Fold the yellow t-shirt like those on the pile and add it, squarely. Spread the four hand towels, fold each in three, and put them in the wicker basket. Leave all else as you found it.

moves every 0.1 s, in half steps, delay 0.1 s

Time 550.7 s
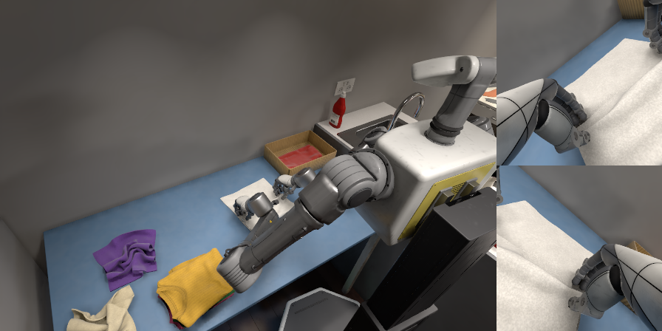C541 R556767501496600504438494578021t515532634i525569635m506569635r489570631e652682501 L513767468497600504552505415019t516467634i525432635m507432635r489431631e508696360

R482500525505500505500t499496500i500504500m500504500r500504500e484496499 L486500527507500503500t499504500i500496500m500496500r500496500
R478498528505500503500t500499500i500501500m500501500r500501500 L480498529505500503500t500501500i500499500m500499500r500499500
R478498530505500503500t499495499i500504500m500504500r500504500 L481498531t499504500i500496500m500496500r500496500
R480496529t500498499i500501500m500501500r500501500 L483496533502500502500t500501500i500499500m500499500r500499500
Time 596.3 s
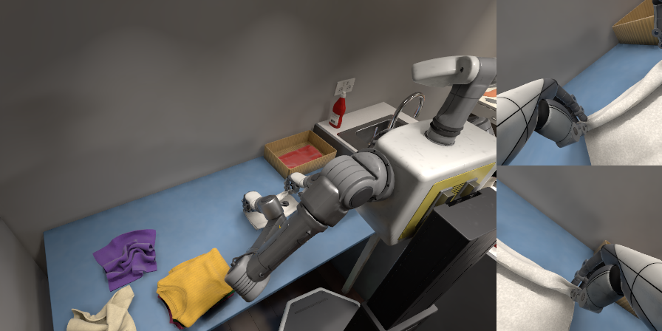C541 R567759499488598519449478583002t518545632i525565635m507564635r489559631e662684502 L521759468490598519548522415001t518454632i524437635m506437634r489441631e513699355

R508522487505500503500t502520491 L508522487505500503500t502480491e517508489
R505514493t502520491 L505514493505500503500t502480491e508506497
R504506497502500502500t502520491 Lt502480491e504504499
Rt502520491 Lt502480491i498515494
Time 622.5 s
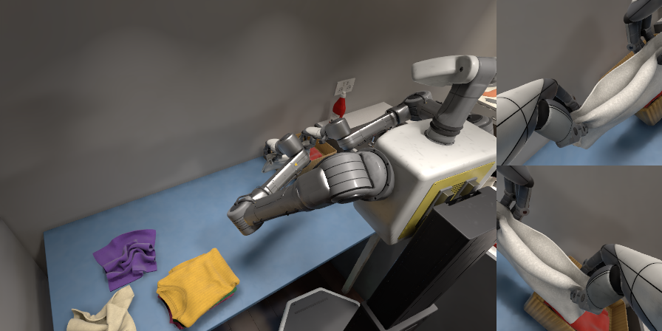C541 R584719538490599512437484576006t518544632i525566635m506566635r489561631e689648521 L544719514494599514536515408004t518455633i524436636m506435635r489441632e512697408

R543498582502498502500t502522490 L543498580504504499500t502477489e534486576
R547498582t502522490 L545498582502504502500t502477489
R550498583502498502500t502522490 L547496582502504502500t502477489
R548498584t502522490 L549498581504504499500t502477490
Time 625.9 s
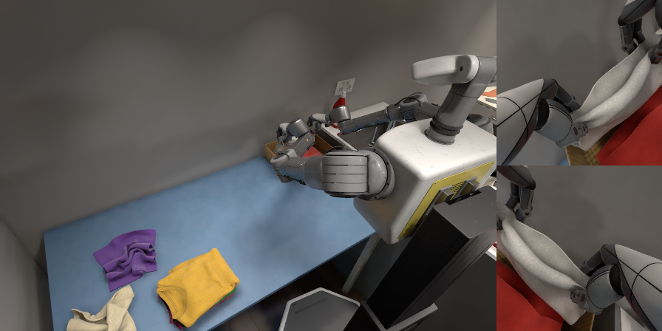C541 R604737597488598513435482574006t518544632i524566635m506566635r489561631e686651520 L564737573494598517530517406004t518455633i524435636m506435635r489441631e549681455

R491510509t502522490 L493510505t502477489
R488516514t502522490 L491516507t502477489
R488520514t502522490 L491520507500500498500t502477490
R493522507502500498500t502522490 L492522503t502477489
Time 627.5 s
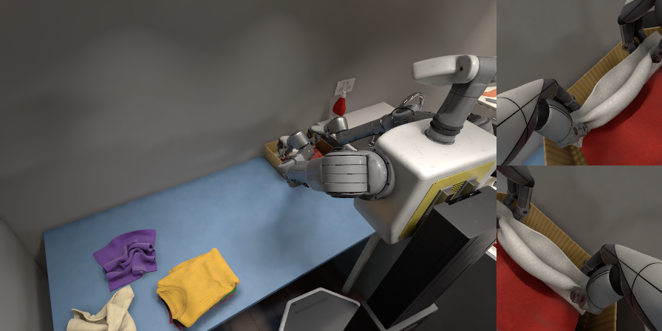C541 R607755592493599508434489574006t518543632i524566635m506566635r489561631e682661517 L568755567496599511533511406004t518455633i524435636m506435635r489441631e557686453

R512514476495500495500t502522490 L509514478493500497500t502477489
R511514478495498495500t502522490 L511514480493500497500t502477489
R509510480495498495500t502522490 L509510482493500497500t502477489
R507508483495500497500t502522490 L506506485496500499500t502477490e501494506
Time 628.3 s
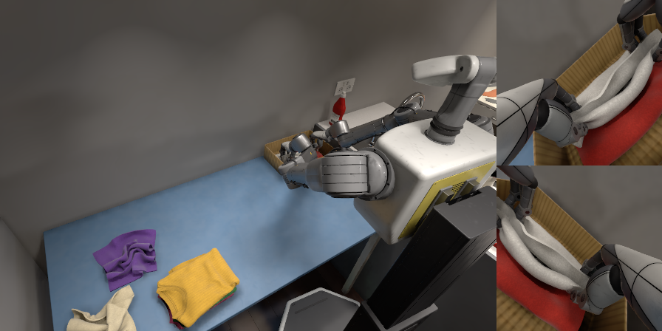C541 R611760586498600502434497575006t517543633i524565635m506566635r489561631e683660518 L571760561499600503533503406004t518455633i524436636m506435635r489441631e557687452

Rt502523490 Lt502477489
Rt502523490 Lt502477489
Rt502523490 Lt502477489
Rt502521491i498485495 Lt502479491i498517494m500508497
Rt502519492m500493497 Lt501489496i499511496m500506498r500499500
R501496494500502500500t501517493i499487496 L499496494500498500500t499505500i500501499m500500499r500494500
R501496492500504498500t500507497i500493498m500497499r500503500 L501496492500496500500t498511501i500496499m500496500r500490500
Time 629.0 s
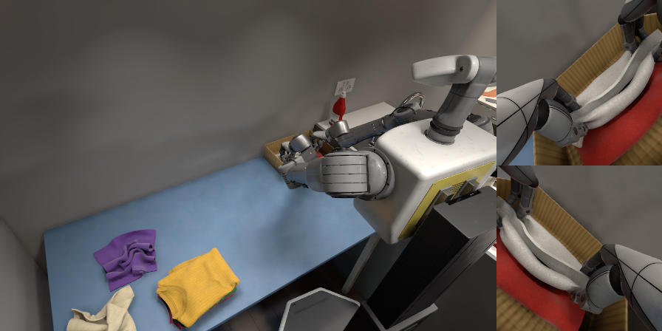C541 R611760586498600502433497575006t517543633i524565635m506566635r489561631e683660518 L571760561499600503533503406004t518456633i525435636m506436635r489441631e557687453

R503498491t499495501i500500499m501500500r500506500 L501496492498496500500t498509501i500499499m500499500r500494500
R503498491498502498500t498488501i500506500m501505500r500510500 L502498489496498499500t498510501i500496500m500496501r500495500
R504496489495502497500t499492501i500502500m501502500r500505500 L502496489496498499500t499505500
R504494487495502495500t498491500i500504500m500505500r500505500e480476511 L502496488496498499500t499505500i500494500m500494500r500494500
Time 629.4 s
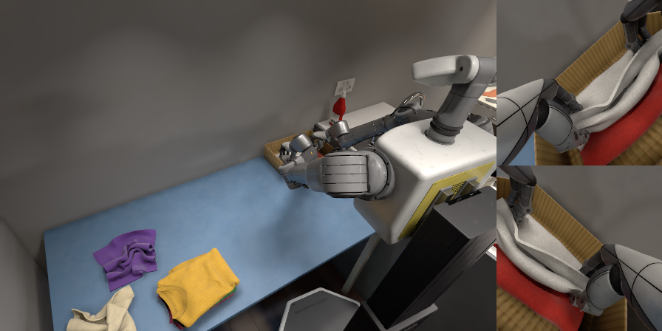C541 R611760585499600502435498576014t516537634i525567635m507567635r489566631e684659518 L571760560500600501536501407017t516466634i525433635m506433635r489433631e557687452

R504494487495502495500t500497500i500501500m500501500r500501500e480474511 L502496488494498499500t500501500i500498500m500498500r500497500
R504496487495502495500t499496500i500504500m500504500r500505500 L504496485493500497500t499503500i500495500m500495500r500495500
R506496485493500495500t500499500i500502500m500502500r500503500 L506494485493500497500i500498500m500497500
R508494485493500495500t499496500i500505500m500505500r500506500 L503496483491500497500t499505500i500494500m500494500r500495500
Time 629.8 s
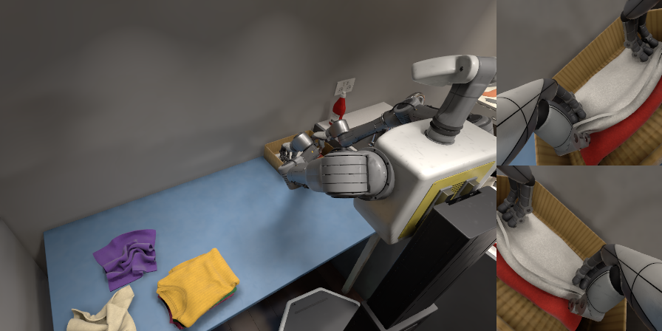C541 R612760583502600498436503577025t515530634i525571635m507571635r489571631e682655520 L572759558501600497537497407026t515471634i525428635m506428635r488428631e557687452

R511494480491500491500t500498500i500502500m500502500r500502500 L507496481487500496500t500502500i500498500m500498500r500498500
R514494473486500488500t499496500i500504500m500504500r500504500 L512492476483500493500t500503500i500497500m500498500r500497500
R514490475486500488500t500498500i500502500m500502500r500501500 L512488474483500493500r500499500
R511486478490500489500r500501500 L506486477487500496500
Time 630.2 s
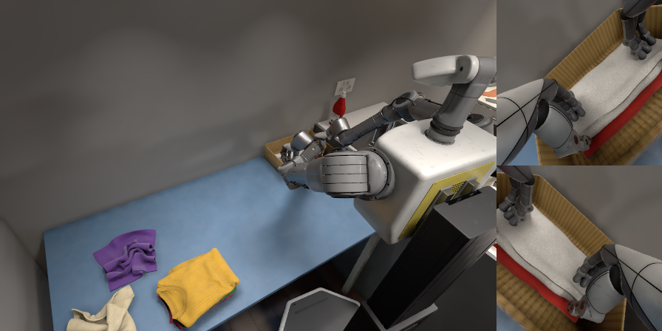C541 R615759580507599491437512576033t515526634i525575635m507575635r489576631e679647522 L574759555504599489536488408034t514474634i525424635m506424635r488424631e556687452

R507476483493498493500t500499500i500501500m500501500r500501500 L503476483493502497500t500501500m500499500r500499500
R504460487497496496500t500499500 L502462489498504498500
R500444490500494500500t500498500i500502500m500502500r500502500 L501446492500508500500t500502500i500498500m500498500r500498500
R500436490500492502500 L499436492500510500500
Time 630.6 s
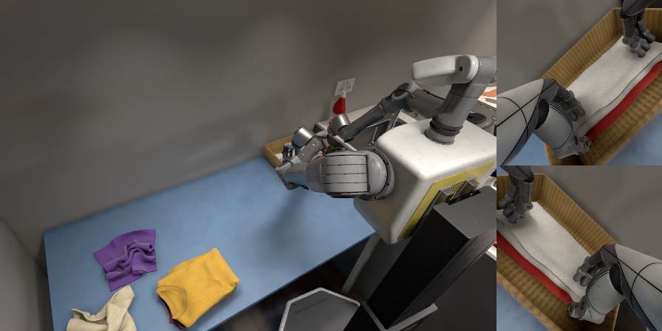C541 R617754577512598486436518575036t514525634i525577636m507577635r489578631e677638524 L576754551507598483535482408037t514476634i525423635m506423636r488422631e553687452

R500428488502490502500t499497500i500503500m500503500r500503500 L496428490500514500500t499503500i500497500m500497500r500497500e464482506
R498420486505490503500 L494420489502518502500e456480505
R498418484505490505500 L494418487502520500500
R499422480503490504500 L493424481500520500500
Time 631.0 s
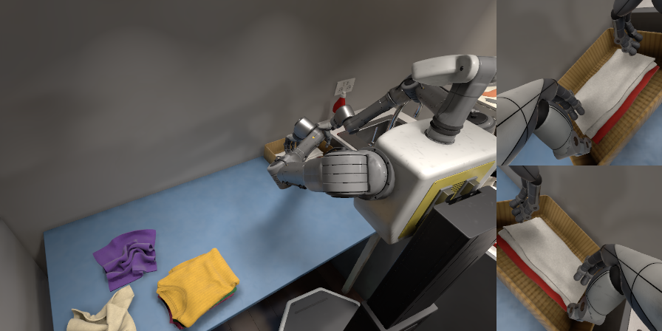C541 R617737576511599490431515571042t514522634i525580636m507581635r489581631e686624525 L575738550504599484524484404043t514479634i525420635m507420636r488419632e543684451

R502426475500490502500 L494432473496520501500
R505430467498488500500 L494440462494522499500
R506440463498488498500 L496448460494520499500
R507454465498490498500 L498462464496516499500
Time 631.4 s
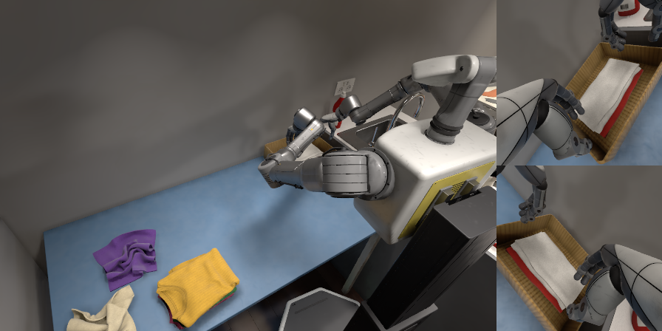C541 R617724572510599492426513566043t514521634i525581636m507581635r489581631e691614524 L574725545501598482511482402043t514479634i525420635m507419636r488419632e536683449

R504472475498494500500 L498478474496510499500
R502488488498496500500
L499498496498502500500
hold
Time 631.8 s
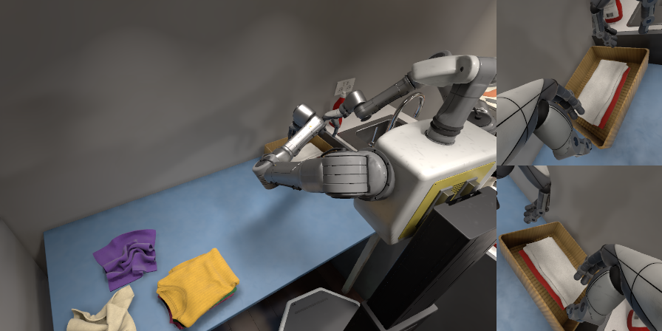C541 R618717567511599492422513562043t514521634i525581636m507581635r489581631e694608523 L574720540500598480503480402043t514479634i525420635m507419636r488419632e532682448

hold
R499498494 B500502502
B499510509
B498522519
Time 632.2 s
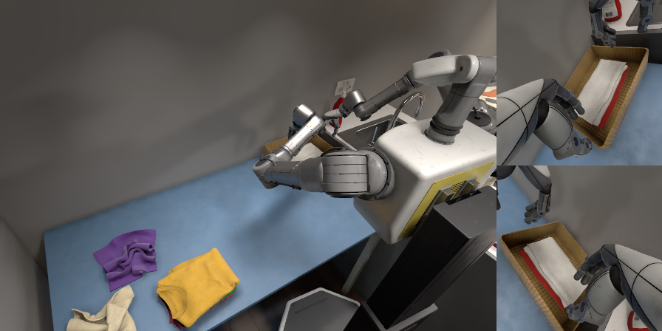C541 R617718567511599492422513561043t514521634i525581636m507581635r489581631e690607523 L573720539500598480503480402043t514479634i525420635m507419636r488419632e530682446

B498533529
B497543538
B495552546
B494559552
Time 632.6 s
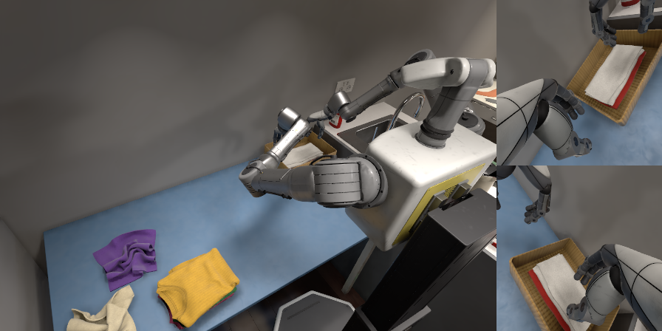C541 R587718558511599492417514553043t514521634i525581636m507581635r489581631e660607520 L545721526502598480512479403043t514479634i525420635m507419636r488419632e509682426

B493564556
B493567559
B492567560
B492566559
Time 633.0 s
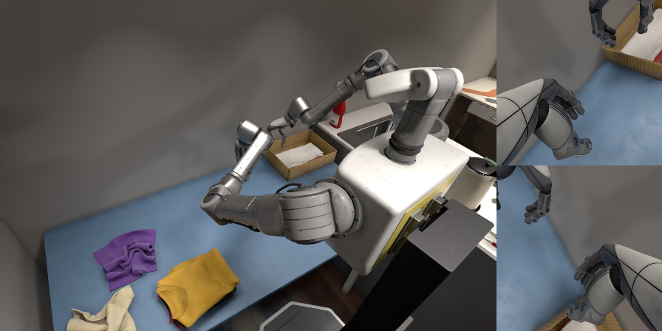C541 R542718537512599494410514541043t514521634i525581636m507581635r489581631e626607512 L506720500505598480526480406043t514479634i525420635m507419636r488419632e487682401

B493563556
B495558552
B495550545
B496541537
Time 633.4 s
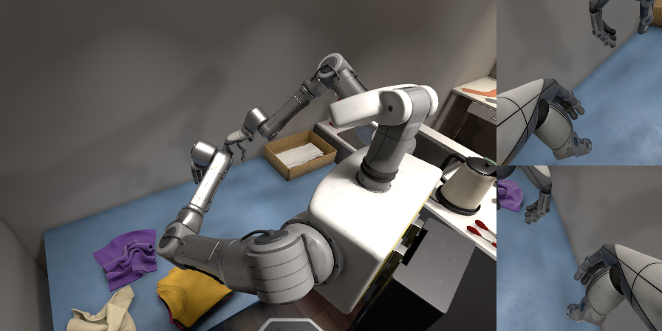C541 R495717506513599497404514526043t514521634i525581636m507581635r489581631e582607496 L465720463508598482541480411043t514479634i525420635m507419636r488419632e464682363

B497532528
B499520518
hold
L505498505
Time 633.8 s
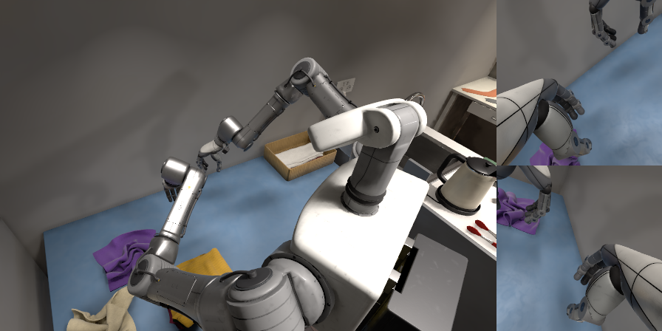C541 R473717486514599498403514517043t514521634i525581636m507581635r489581631e561607484 L447720441510598483549480415043t514479634i525420635m507419636r488419632e455682342

hold
hold
hold
hold
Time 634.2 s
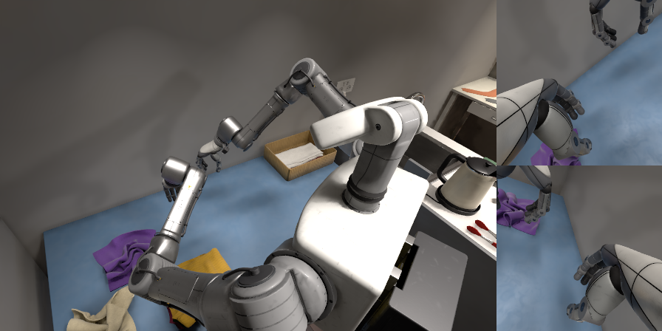C541 R474718488513599497402514517043t514521634i525581636m507581635r489581631e560607484 L448720442510598482549479415043t514479634i525420635m507419636r488419632e454682342

hold
hold
hold
hold
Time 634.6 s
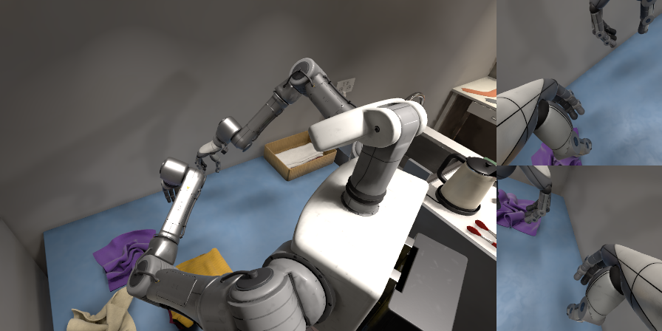C541 R473718487513599498402514517043t514521634i525581636m507581635r489581631e560607484 L447720441510598482549480415043t514479634i525420635m507419636r488419632e454682341

hold
R485498484500504500500 L479498485
R469498470500510502500t500499500 L456500475502502502500
R450502455502516502500 L428502465504504501500
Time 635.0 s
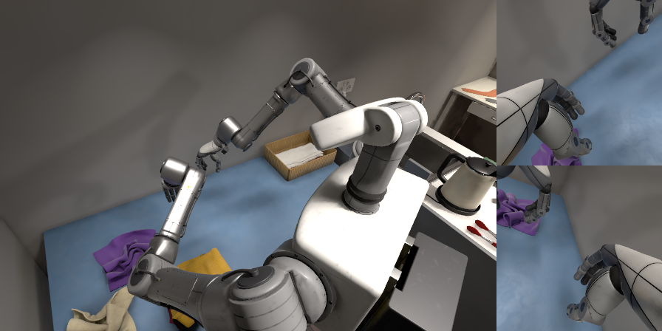C541 R471718486513599497403513519043t514521634i525581636m507581635r489581631e558609484 L444720441509598482549480415043t514479634i525420635m507419636r488419632e453682339

R439506445503520504500 L410506457506504501500
R434510440503522504500 L406508454506502501500
R434514440503524506500e442544479 L408510454507502503500
R434516442503524506500 L412514457507504503500
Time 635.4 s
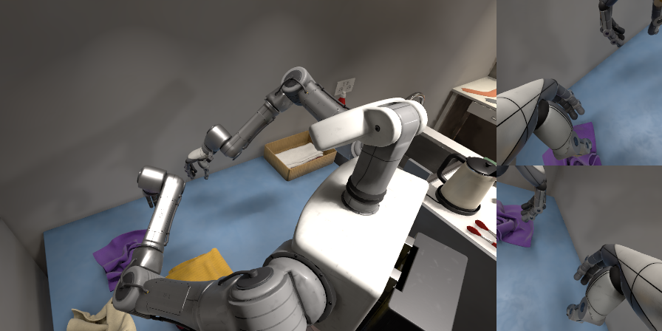C541 R460719476511599497406512531044t514521634i525581636m507581635r489581631e552616482 L428722434508599485547483413043t514479634i525420635m507419636r488419632e448681332

R436520441503524506500r500501500 L413518459507504503500t500501500i500499500
R438522441503524506500 L417518462507504503500
R438524441503526506500e430552454 L419518464507504505500
R438526441503526506500e427550447 L424522465507504505500
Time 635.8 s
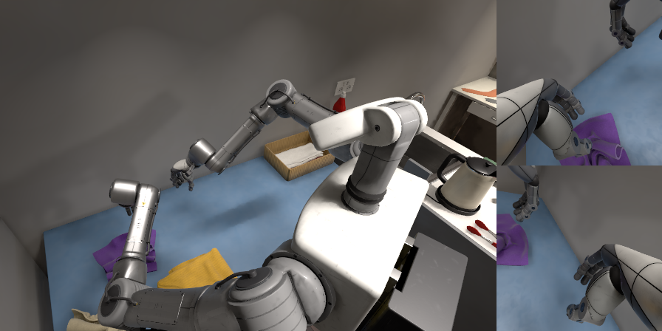C541 R446724464507600496413508548044t514521634i525581636m507581635r489582631e540625476 L410726426506599489545488411044t514479634i525419635m507419636r488419632e444679324

R438526441503526506500i500501500m500501500e428548441 L426524465507504503500m500499500
R440530441505526505500 L428526469507504503500
R440538443505528505500 L431532470509504505500
R440544443505530505500 L435540474509504505500
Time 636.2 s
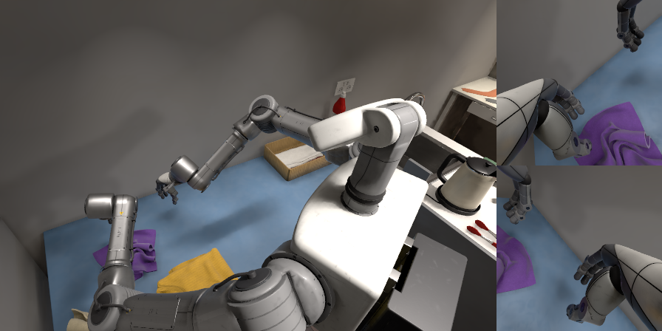C541 R431731451503600497425504566045t514521634i525581636m507582635r489582631e522638460 L391732418503600494541493409045t514480634i525419635m507419636r488419632e441677320

R442550442507530505500t500499500e435568397 L437546475509504505500r500499500
R442556442507530505500e434572377 L442550479509504505500
R445558444507530505500e444580361 L446554478509504505500
R456550454507524505500e458576365 L457546483507504505500
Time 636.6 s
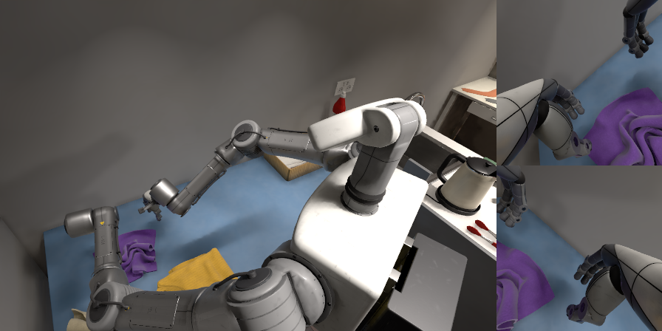C541 R419741440501600499439501579045t514520634i525582636m507582635r489582631e512648444 L379741414501600500539499408045t514480634i525419635m507418636r488418632e441676322

R470536466507518505500 L472530488505504505500
R487516484505510503500 L491514495
hold
L508496501
